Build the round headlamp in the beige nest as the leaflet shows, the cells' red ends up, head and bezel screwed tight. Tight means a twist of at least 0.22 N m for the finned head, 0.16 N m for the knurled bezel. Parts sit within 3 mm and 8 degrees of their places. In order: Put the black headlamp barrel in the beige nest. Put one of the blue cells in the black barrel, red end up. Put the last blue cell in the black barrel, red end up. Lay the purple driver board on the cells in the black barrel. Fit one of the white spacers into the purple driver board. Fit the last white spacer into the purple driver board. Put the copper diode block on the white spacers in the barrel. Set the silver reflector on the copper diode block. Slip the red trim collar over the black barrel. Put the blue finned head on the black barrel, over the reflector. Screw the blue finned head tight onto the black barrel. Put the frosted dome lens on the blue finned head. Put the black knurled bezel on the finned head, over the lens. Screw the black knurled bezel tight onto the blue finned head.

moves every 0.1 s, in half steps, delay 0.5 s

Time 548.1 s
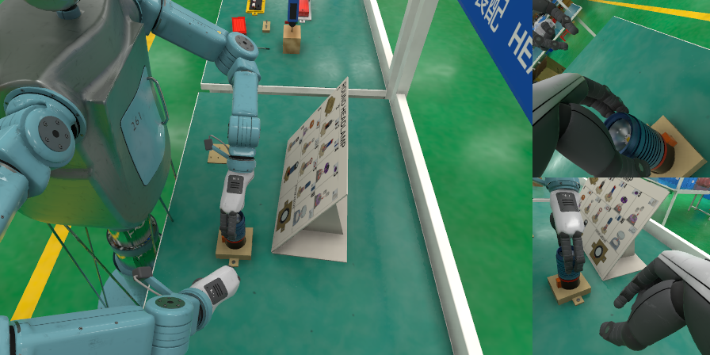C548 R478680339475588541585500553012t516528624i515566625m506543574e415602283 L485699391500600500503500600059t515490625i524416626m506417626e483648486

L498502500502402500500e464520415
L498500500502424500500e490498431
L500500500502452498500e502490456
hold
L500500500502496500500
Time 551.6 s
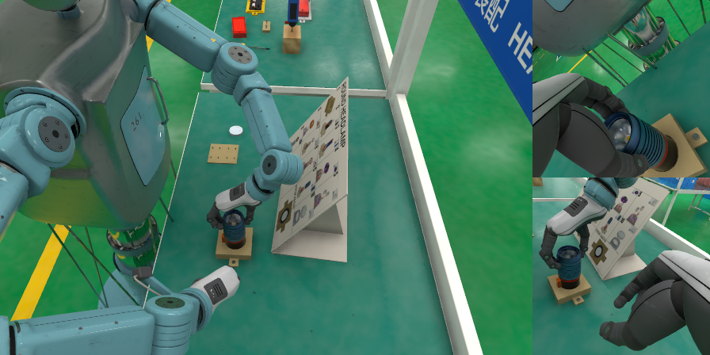C548 R478680339475588540585500553012t516528624i515566625m506543574e415602283 L485699390500600499600501509047t516485624i524423625m506422625e485634452

Lt498487499i499506500
Lt499492499i500504500m500504499
Lt500499500i500501500m500501500
Lt500501500i500499500m500499500
L500502500500498500500t500501500i500498500m500498500
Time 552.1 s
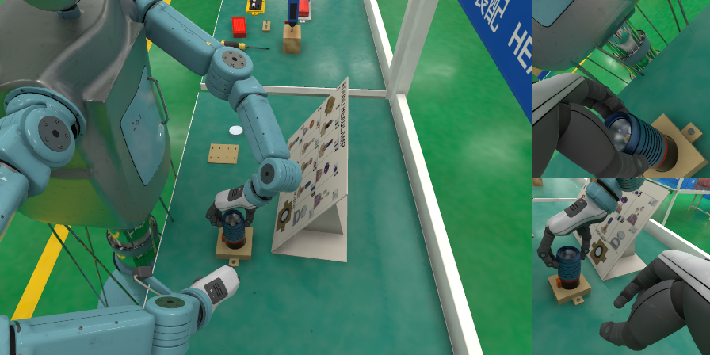C548 R478680339475588540585500553012t516528624i515566625m506543574e415602283 L485699390500600500600500491047t516485624i524423625m506422625e483633445

L500502500500490500500t500501500i500497500m500497500
L500500500500470500500t500502500i500497500m500497500
L500500500500444500500t500504500i500496500m500496500
L500500502500418500500e529516594
L500500502498400500500t500502500
L500498502498392502500t499500500
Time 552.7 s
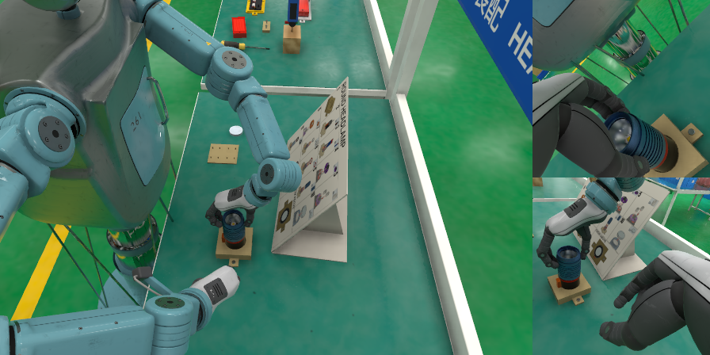C548 R478680339475588540585500553012t516528624i515566625m506543574e415602283 L485699390500600500600500491051t516487624i524422625m506421625e483633445

L500498502498392502500t500499500e510506606
L500500502500396500500
L498500500500402500500i499499500e492514569
L498500500498406502500e477542554
L498500500498408500500
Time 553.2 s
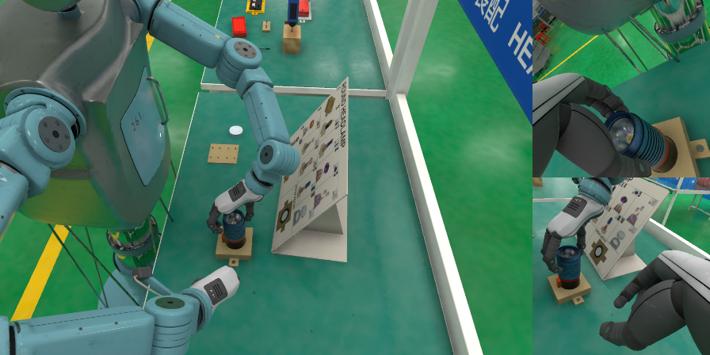C548 R478680339475588541585500553012t516528624i515566625m506543574e415602283 L485699390500600500589500546059t516491624i524417625m506417625e488637464

L500500500500404500500
L502498498500396500500
L502500498498390498500
L502500498500388498500
L502500500500388498500
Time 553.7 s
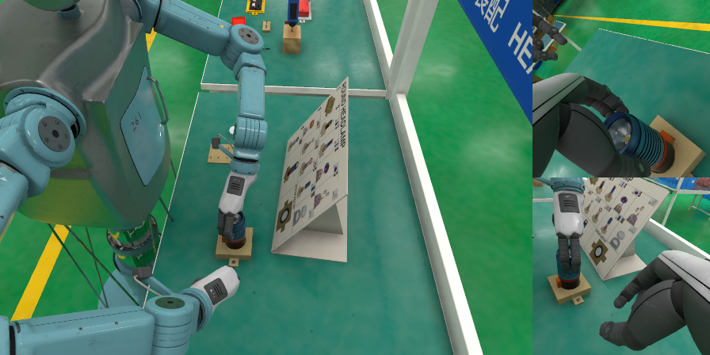C548 R478680339475588541585500553012t516528624i515566625m506543574e415602283 L485699391500600500517500598058t515490624i524417625m506416625e487641484

L502500500502388498500
L500500500502402500500e462526415
L498500500502424500500e486502431
L500500500502454498500
L500500500502480500500
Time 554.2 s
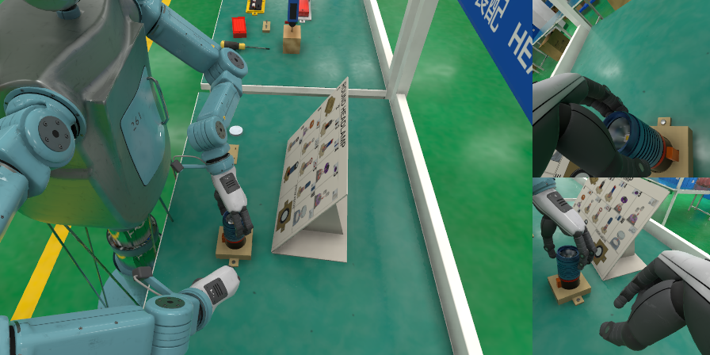C548 R478680339475588540585500553012t516528624i515566625m506543574e415602283 L485699390500600499432500573059t515490624i523416625m506416625e475658482

hold
hold
hold
Lt500496500i500503500m500503500
L500500500500502500500t500495500i500505500m500505500
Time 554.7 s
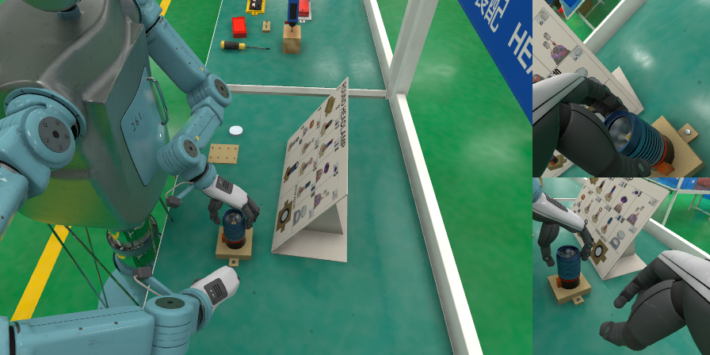C548 R478680339475588540585500553012t516528624i515566625m506543574e415602283 L485699390501600499400501506059t515490624i523416625m506416625e467664464

Lt500495500m500505500
L500500500500506500500t500496500i500505500m501500500
L500500500500524500500t499496500i500501500m500499500
L500502500500546500500t500499500m500502500
L500502502500574500500t500494499i500503499m500505499e540474567
L500502502500598500500t500490499i500507500m500507499
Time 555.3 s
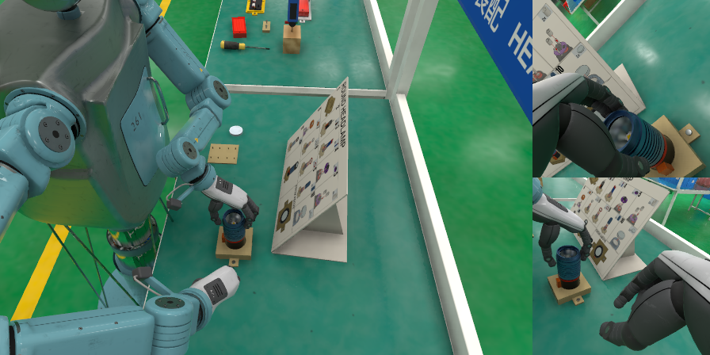C548 R478680339475588540585500553012t516528624i515566625m506543574e415602283 L485699390500600500400500504052t516487624i523419625m506419625e466664463

L500500500500608500500t500488498i500507499
L500500500500610502500t500487499i500508500m500507499e554436569
L500502500500610502500t500487498m500507499
L500502500500608502500i499507499
L500502500498600502500
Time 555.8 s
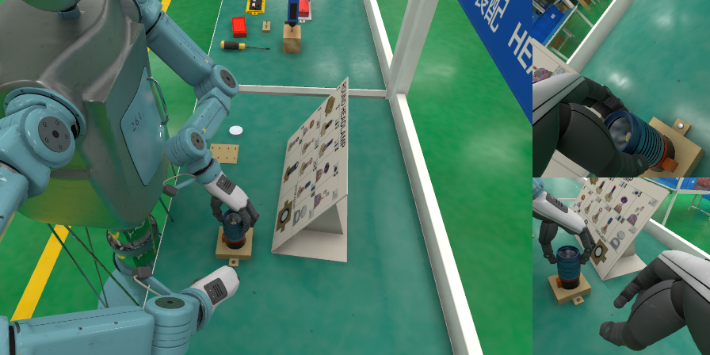C548 R478680339475588541585500553012t516528624i515566625m506543574e415602283 L485699390501600500410501544049t516484624i524421625m506420625e471662472

L502502500498590502500
L502502500500584502500
L502500500500584500500
L502500498500586500500
L500502498500594502500
